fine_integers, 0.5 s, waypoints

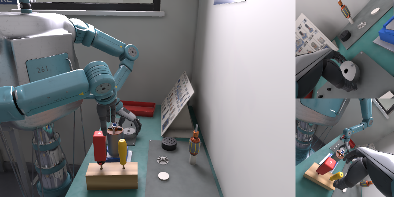R 442 -75 267, 0 1 -100, -39 92 0, 70, tips 15 4 124, 24 89 125, 7 89 126. L 316 262 26, -1 0 -100, -92 -39 1, 74, tips 15 -1 125, 24 -90 125, 7 -90 125. Base. Camera 832 -574 619, -40 83 -38, 90 44 1
44206,-7546,26665,-6276,30740,72,7004,1471,411,12400,2377,8913,12535,681,8917,12562,31634,26175,2561,26216,-17277,-138,7441,1518,-96,12452,2412,-9041,12502,651,-9032,12513,0,0,0

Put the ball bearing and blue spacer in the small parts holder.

44182,-7537,26640,-6275,30740,72,7053,1464,393,12397,2333,8980,12529,677,8937,12564,35374,21486,15846,26221,-17274,-138,7381,1520,-279,12453,2411,-9203,12498,647,-9107,12513,0,-8,-1
